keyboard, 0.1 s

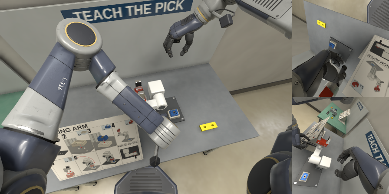R 120 358 439, 0 100 0, -100 0 0, 28, tips 15 25 124, 24 68 126, 6 68 126, -10 40 66, -22 39 59. L 5 566 233, -61 61 50, -77 -62 -19, 28, tips 15 -25 125, 24 -68 125, 6 -68 125, -10 -40 66, -21 -39 60. Base. Head 0 57. Camera 790, 0 84 54, 100 0 0

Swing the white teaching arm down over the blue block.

R> x1 L> a4 f6 w4 x1
